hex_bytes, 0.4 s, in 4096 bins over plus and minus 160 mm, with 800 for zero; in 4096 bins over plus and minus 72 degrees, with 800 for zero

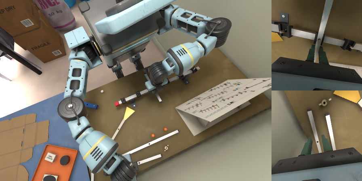R -90 716 -93, 0 100 0, -30 0 95, 32. L 57 685 304, -1 100 0, 92 0 40, 14. Base. Camera 779, -8 91 41, 100 9 0

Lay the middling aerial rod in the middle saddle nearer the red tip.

800800800800800800B5E8017FF809800800800BF8800800800
